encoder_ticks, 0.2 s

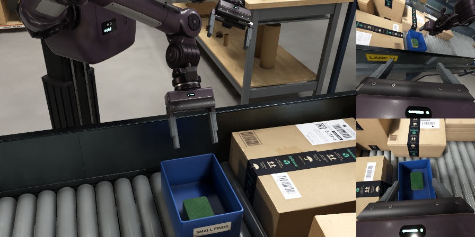R joints 124 24 -131 105 -78 -12 30, 561 -246 1011, 45 -46 -77, -72 -70 0, 82. L joints 36 70 -17 123 -60 23 -86, 462 138 1120, 28 -82 -51, -81 -48 33, 110. Torso joints 725. Camera 895 -888 1537, -43 72 -54, 86 51 0
3459,2322,554,3244,1163,1916,2389,82,2455,2847,1851,3446,1364,2307,1074,110,725

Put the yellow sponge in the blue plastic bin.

done
